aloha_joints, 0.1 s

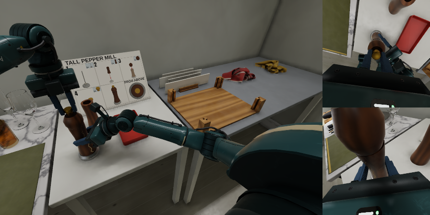R joints 42 26 -50 93 59 -39 -12, 573 5 94, 52 73 -44, 81 -58 0, 45. L joints 98 0 -83 47 -89 100 -134, 569 3 231, 0 1 -100, -3 -100 -1, 24. Torso joints 328. Base. Camera 102 -48 510, 67 -44 -60, -55 -83 0
[1.702, -0.005, -1.453, 0.822, -1.556, 1.752, -2.340, 0.22, 0.727, 0.455, -0.879, 1.617, 1.025, -0.673, -0.218, 0.41, 0.328, 0.000, 0.000, 0.000]

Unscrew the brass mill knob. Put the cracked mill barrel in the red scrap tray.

[1.704, -0.007, -1.456, 0.816, -1.551, 1.752, -1.840, 0.00, 0.727, 0.455, -0.878, 1.617, 1.025, -0.672, -0.218, 0.32, 0.328, 0.000, 0.000, 0.000]
